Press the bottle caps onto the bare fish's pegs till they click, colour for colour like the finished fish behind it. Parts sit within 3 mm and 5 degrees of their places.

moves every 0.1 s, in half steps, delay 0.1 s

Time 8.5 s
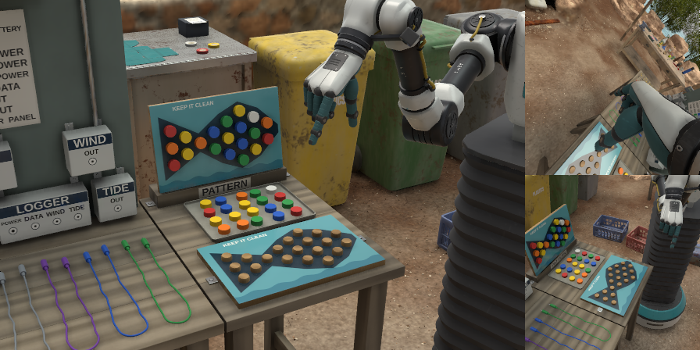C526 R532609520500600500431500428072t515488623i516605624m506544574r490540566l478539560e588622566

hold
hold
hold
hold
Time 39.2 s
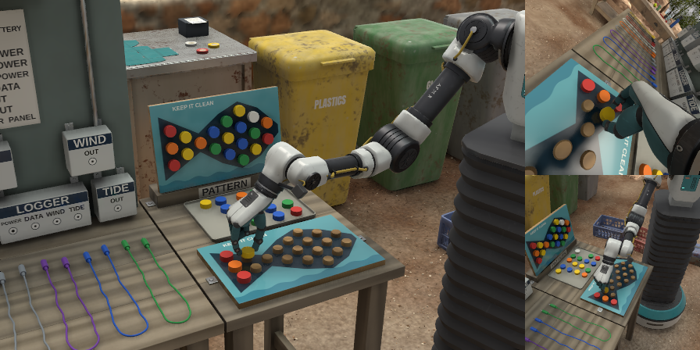C526 R491702567500600500411500455013t515526624i515565625m507544563r490542556l478542551e583659617

hold
hold
R499498503
R498502504
R498512504
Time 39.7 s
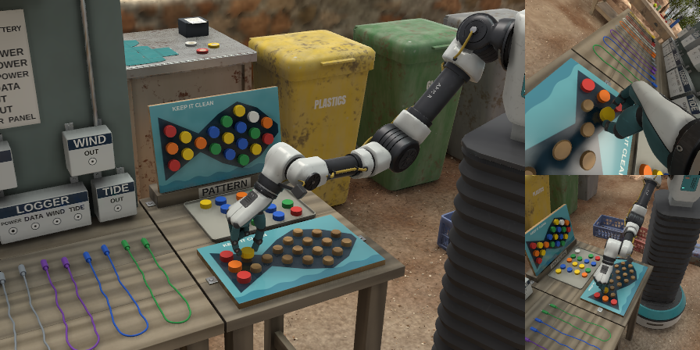C526 R491702567500600500411500455013t515526624i515565625m507544563r490542556l478542551e583659617

R501520502
R503516501
hold
hold
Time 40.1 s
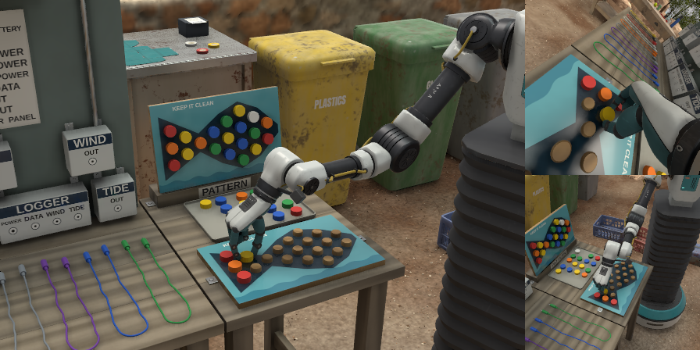C526 R491705567500600500411500455013t515526624i515565625m507544563r490542556l478542551e583659616

R503500501t501515496i503485496
R503498501t500505499i501495499
R503496501t500499500i500501500
R503492501t500497500i499503500
R500480500496500505500t500495500i500505500
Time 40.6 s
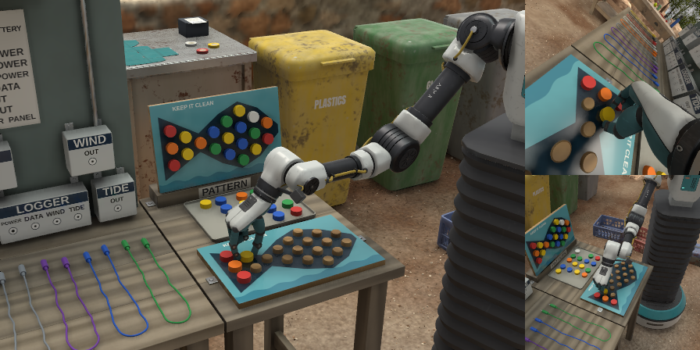C526 R491705567500600500411500455015t515525625i515566626m507544563r490542556l478542551e583659616

R496468498493500512500t500491500i500511500m500499505r500500503l500498504
R481470489492500517500t500493500i500509500m500499506r500499504l500499503
R467484478491500520500t500497500i500505500m499500506r500498507l501498506
R471504481493500514500m499500506
